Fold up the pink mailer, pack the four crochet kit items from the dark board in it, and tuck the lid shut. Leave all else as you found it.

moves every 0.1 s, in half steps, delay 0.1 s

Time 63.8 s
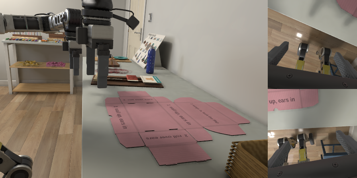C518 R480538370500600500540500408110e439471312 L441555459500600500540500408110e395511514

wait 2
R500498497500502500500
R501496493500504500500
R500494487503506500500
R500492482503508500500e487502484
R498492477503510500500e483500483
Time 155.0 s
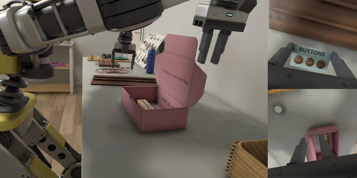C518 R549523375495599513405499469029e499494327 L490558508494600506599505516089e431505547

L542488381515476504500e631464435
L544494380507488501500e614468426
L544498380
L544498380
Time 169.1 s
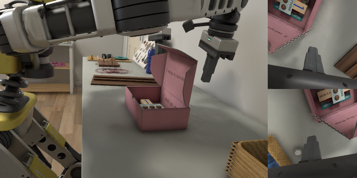C518 R554538391495598517489482598000e503497334 L531538471504598483457517589000e470490521

R483500551 L517500446500502500500
R490500543 L511500459
R491500532 L506500468
R487500518 L498500477
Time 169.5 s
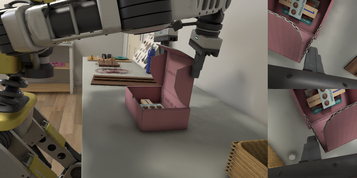C518 R550538401496598517492483598000e505496338 L535538460504599484460516590000e476490513

R478500513 L487500478
R461502509 L467504474
R441506505 L448508469496504499500
R426516501504494501500 L432518466496506499500e479494524
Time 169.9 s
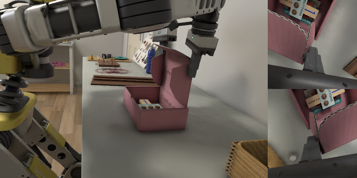C518 R547538400497599516493484598000e504495336 L532538458504599485459515590000e476489514

R418530499 L423530461
R413548500505490504500e476512457 L421548460496508502500
R418562499502488504500e478518461 L426560464497510500500
R429572500502486504500 L436570467497512500500
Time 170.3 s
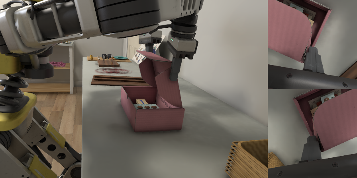C518 R531542396498599517491483598000e498497325 L517542455505599485461516591000e470488520

R441576502503488503500 L446574471497512500500
R454570505502488501500 L459568474497512500500
R462560507502488501500 L471558476497512500500
R475546511502490501500 L483546480497510500500
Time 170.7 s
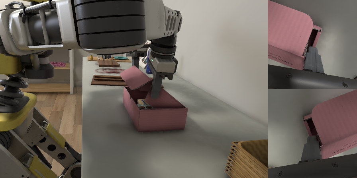C518 R520556393497598517485483597000e494503317 L505556451505599484467517593000e469493524

R484532513502492501500 L491532482
R488518514 L496518486
L500508487499504502500
hold
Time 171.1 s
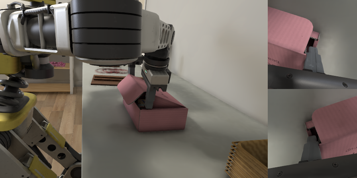C518 R517563393497598517481482597000e493506316 L502563450505599484470517594000e470496524

hold
R498492506 L500494494
R503484497 L499486504
R509474484 L497476519
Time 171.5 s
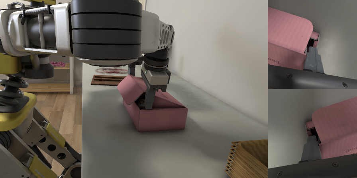C518 R516563393496598518481482596000e493506316 L502563451504599483471517594000e470496524

R514466465498496499500 L496466533501506498500
R523448438497490497500 L503434534507526498500
R528430417494482498500 L512404526514548496500e490456494
R532420406493478496500 L514396512518564497500e503448474
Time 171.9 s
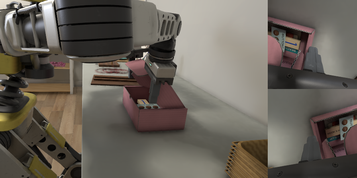C518 R519555386496599517477483596000e489504312 L502554456503599484479516596000e465493527

R532418406494478495500 L513404498517574499500e515452460
R527428418495482496500 L512422476517580499500e528464448
R521444434494486498500 L512440458516582500540
R512470463496490499500 L513470438510582501540
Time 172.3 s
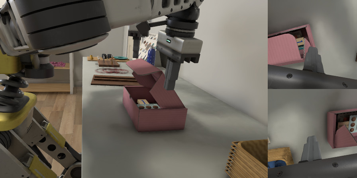C518 R526538367497599513462487592000e482501306 L505534455500600496531504595000e468483520

R505490488 L518492423503582500540
R500500500500500500500 L521506413500582500540
L519508412498580499540
L516506422498570499529
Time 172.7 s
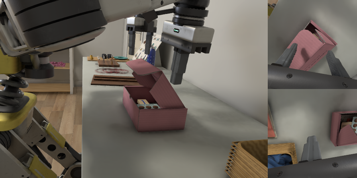C518 R527534362497599511458489590000e481500306 L509530440499600501580500560080e478483504

L512504442498554499500
L509504468500530500500
L503502490
hold
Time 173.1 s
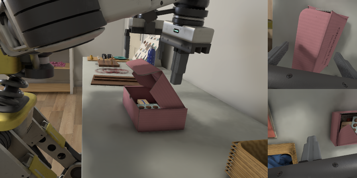C518 R527534362497599511458489590000e481500306 L511531427499600501597500524109e484485493

hold
L500520500
L498542499
L497558500
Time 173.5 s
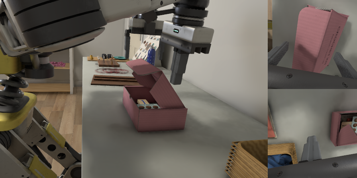C518 R527534362497599511458489590000e481500306 L511532427500600500597500524109e484486493

L494562500e505520510
L486554498
L478544495
L477534493
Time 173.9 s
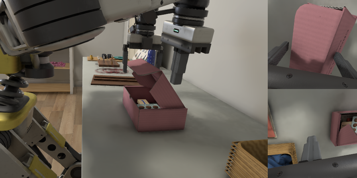C518 R527534362497599511458489590000e481500306 L510545427500600500597500524110e485490494

L481528495500500500500
L497522500501500493500
L517516504504500485465
L522508505505500481500
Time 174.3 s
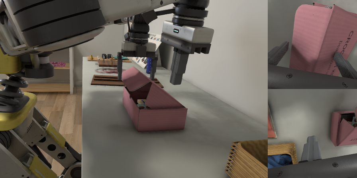C518 R527534362497599511458489590000e481500306 L507551426502600501597498524109e485492495

L517504504505502478460
L507514504504502485490
L509510502503500487479
L512502502503500487500
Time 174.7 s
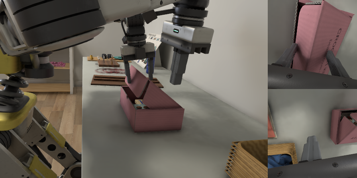C518 R527534362497599511458489590000e481500306 L511552427518598505595481523083e485490494

L512502502503500487469
hold
L500504500500500500497
L496510499498500506500
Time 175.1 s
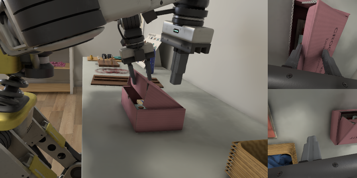C518 R527534362497599511458489590000e481500306 L512552427527596507593472523048e485489494

L490516497498500512500
L487522497497500516500
L483528496496500520503
L474530494493500523500
